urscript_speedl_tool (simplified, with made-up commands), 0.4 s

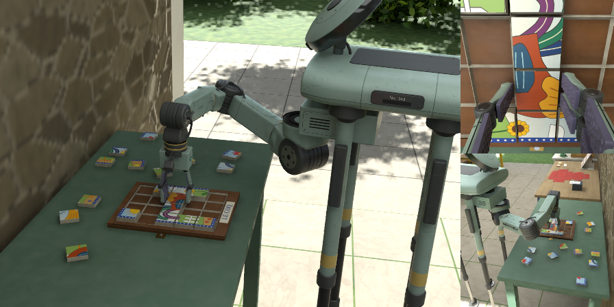R -135 801 1485, 0 100 0, -98 0 18, 57. Base. Camera 1676, 1 41 91, 100 -2 0

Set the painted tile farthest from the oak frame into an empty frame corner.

speedl(in_tool([-0.014, 0.006, -0.046, 0.00, 0.00, 0.04]), a=5)
rq_move(121)
set_base([0.000, 0.000, 0.000])
